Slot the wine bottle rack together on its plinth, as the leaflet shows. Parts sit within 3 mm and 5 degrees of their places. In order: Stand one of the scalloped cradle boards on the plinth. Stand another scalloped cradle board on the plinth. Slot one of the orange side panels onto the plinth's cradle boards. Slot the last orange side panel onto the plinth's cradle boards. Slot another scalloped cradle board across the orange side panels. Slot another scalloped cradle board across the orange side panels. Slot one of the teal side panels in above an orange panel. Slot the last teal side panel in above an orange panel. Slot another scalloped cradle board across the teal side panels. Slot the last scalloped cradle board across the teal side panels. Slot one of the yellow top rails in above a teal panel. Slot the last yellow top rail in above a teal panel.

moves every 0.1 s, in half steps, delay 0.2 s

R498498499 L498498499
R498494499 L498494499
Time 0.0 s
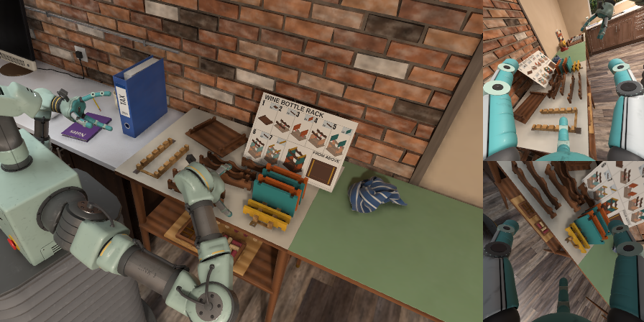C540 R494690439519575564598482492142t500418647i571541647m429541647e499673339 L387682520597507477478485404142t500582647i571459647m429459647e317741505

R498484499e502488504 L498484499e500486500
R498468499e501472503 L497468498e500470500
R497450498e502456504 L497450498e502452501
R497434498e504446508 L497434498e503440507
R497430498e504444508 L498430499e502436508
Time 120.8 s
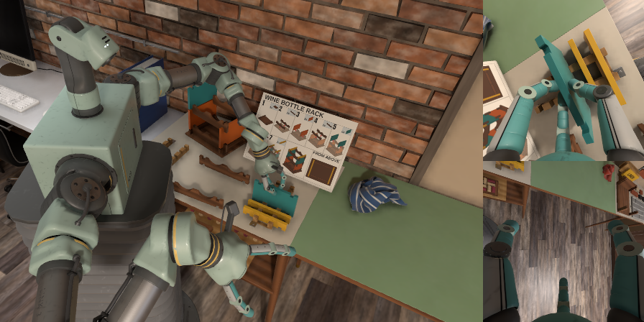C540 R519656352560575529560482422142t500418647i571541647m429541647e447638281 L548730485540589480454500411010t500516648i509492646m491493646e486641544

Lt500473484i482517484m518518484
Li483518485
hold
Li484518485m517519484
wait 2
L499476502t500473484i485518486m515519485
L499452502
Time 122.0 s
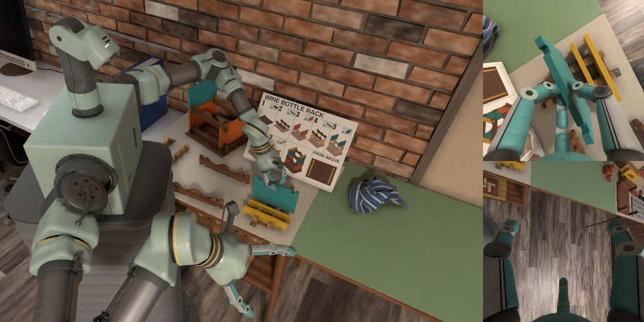C540 R519656352560575529560482422142t500418647i571541647m429541647e447638281 L548722485540589480454500411006t500515647i506493644m494494644e485638545

L448382559500468500500
L437394575503458499500t500473484i490518489m511518488
L426408590503450499500
L422418597503446499500t500474484i491518489m510518489
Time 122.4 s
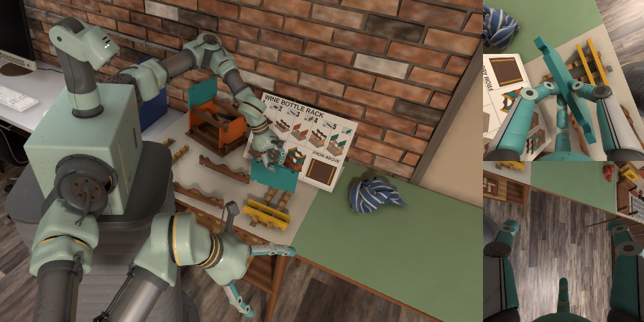C540 R519656351560575529560482422142t500418647i571541647m429541647e447638281 L544704491542589484464500407006t500515648i506494644m494494644e478627550

L422426604500444500500i492518490
L424432608500444500500m509519489
L428440613502444501500
L432448618502444501500t500472483i492519490
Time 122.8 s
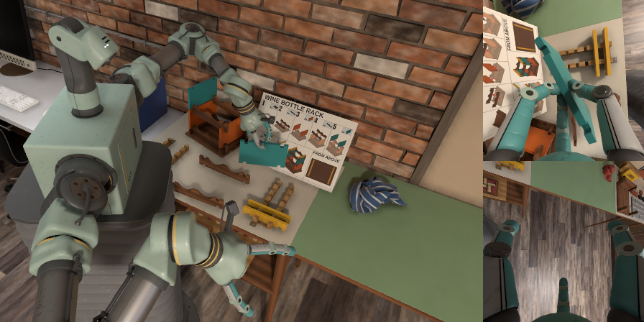C540 R519656352560575529560482422142t500418647i571541647m429541647e447638281 L532691506545589497492501400006t500516648i506494644m494494644e464622559

L436456623502446501500
L439464628502446501500
L444470631502448501500i493519490m508519490
L448476637502448501500
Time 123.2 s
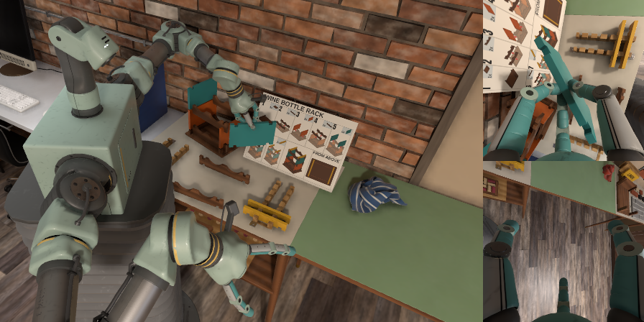C540 R519656352560575529560482422142t500418647i571541647m429541647e447638281 L521683527543589512524502403006t500516648i506494644m494494644e443624567

L454482638502450501500
L458486640503450502500
L459492642503452502500
L460496640504452501500i494519491m507519490
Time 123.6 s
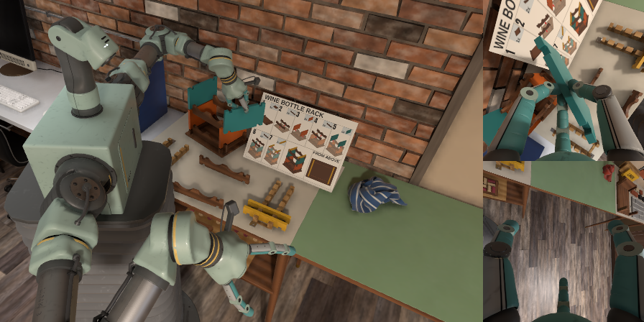C540 R519656352560575529560482422142t500418647i571541647m429541647e447638281 L515680546539589522546502411006t500516648i506494644m494494644e433629569

L462504634503454499500
L464516621502458501500
L472528590502468501500
L481534557
